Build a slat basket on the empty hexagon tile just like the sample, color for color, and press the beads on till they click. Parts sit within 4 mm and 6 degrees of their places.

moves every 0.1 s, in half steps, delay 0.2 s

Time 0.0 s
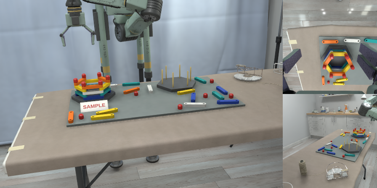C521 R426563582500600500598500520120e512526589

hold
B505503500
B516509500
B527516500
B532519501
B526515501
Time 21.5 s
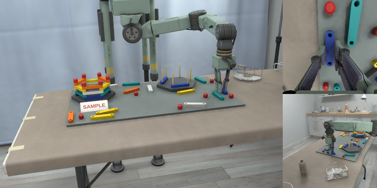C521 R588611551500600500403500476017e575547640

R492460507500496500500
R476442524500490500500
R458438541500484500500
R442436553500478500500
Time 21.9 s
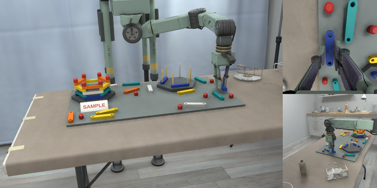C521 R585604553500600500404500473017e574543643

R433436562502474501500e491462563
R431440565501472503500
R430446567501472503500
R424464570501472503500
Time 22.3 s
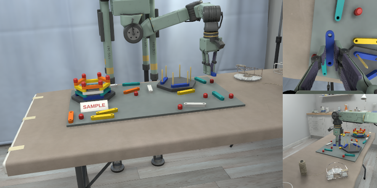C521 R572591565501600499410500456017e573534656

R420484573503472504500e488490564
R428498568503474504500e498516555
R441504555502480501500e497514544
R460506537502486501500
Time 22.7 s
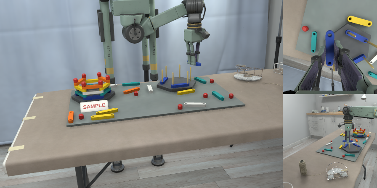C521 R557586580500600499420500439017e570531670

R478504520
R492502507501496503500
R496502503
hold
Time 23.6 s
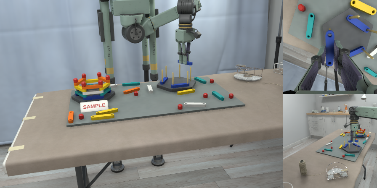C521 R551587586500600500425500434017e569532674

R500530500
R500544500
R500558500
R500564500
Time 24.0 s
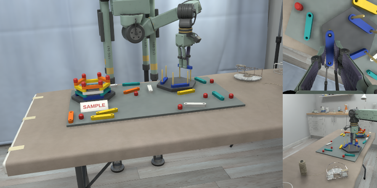C521 R551594586500600500425500434017e570535674

R500558500
R500538500
R500520500500502500516
R500508500
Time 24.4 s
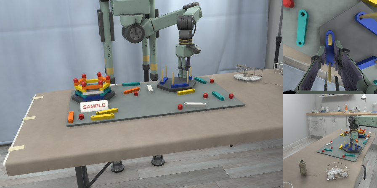C521 R551606586500600500425500434017e572540673

hold
hold
hold
hold
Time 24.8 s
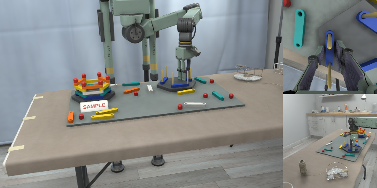C521 R551607586500600500425500434033e572540673

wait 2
R500480500
R500458500
R500430500
R502414501
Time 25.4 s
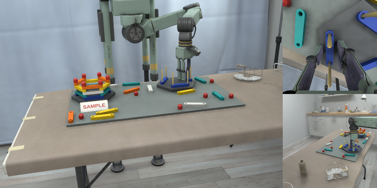C521 R551604586500600500425500434033e572538674

R516422504500502500500
R533446506500506500500
R558474510500514500500
R574502514500518500500
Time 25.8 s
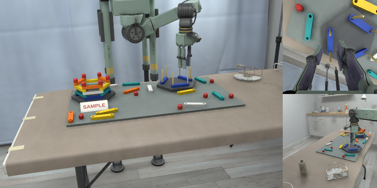C521 R553588586500600500424500435033e569532676

R569534512500520500500
R547562509501520498500
R531576505501520498500
R520574504500518500500e510548507
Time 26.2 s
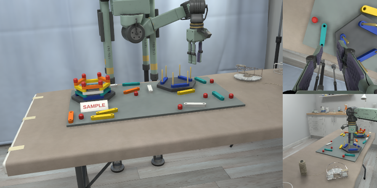C521 R567590588499600500416499446033e570538679

R510550503500512500500e507536504
R504528502501506498500
hold
R501504498
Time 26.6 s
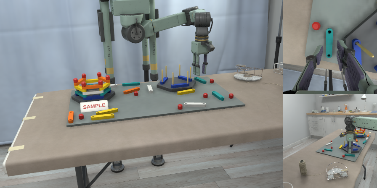C521 R571604589499600500410499455033e572546679

hold
hold
R500500500
hold
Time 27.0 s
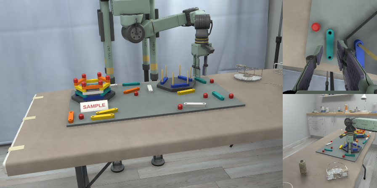C521 R571605589500600500410500456033e572546679

R500502500
R499510502
R499518502
R500524500
R500528500500500500467
R500522500
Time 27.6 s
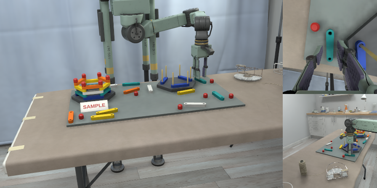C521 R571608589500600500410500456033e572547679

R500512500
hold
hold
R497482501
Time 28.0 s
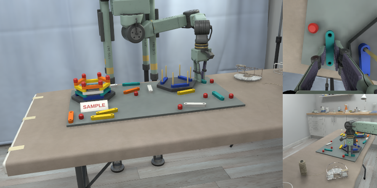C521 R571611589500600500410500456018e572549679

R497458501
R495428497500496500500
R490408493500492500500
R483408489500490500500
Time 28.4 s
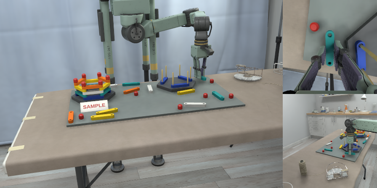C521 R570602589500600500411500455017e572544679

R475424487500488500500
R453450473500488500500
R431478459499488502500
R415494450502488501500
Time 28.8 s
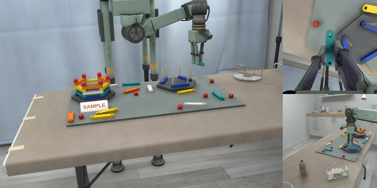C521 R564586586500600500415500447017e570535675

R407500448502488501500
R406500447499488502500
R407500446497486501500e506498421
R415502450499488502500e509518419
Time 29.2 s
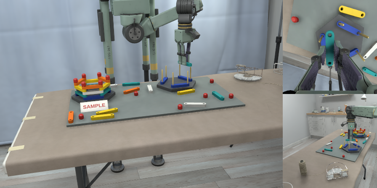C521 R545585575500600501420501440017e571529661

R430506461499492502500e503512431
R457506475500494500500e498500456
R477502488
R491502495499498502500
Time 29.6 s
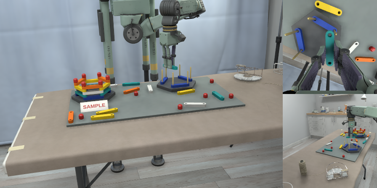C521 R530586566500600500424501434017e571530646

hold
hold
hold
R500508500
R501516498
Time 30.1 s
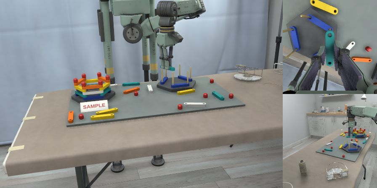C521 R528587566500600500425500434017e571530645

R499522497
R498524499
R499538502
R500550500
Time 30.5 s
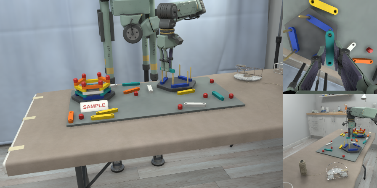C521 R528590565500600500425500434017e572532645

R500552500
R500546500
R500532500
R500518500500502500516
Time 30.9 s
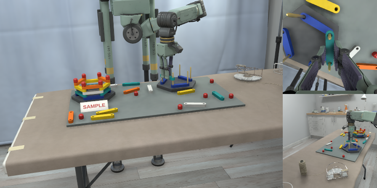C521 R528600565500600500425500434017e573536644

hold
R500502500
hold
hold
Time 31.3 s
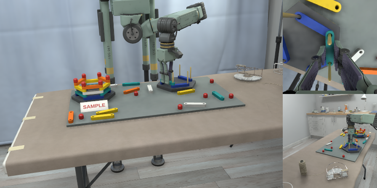C521 R528604565500600500425500434017e573538644

hold
hold
hold
hold
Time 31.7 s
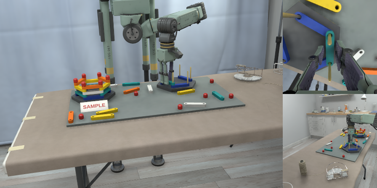C521 R528604565500600500425500434033e573538644

hold
R500480500
R500456500
R503430499
R506422497
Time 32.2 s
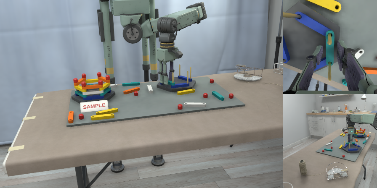C521 R528601565499600500425500434033e573535644

R523436487500504500500
R544458473500510500500
R569482460500516500500
R588496450501520498500
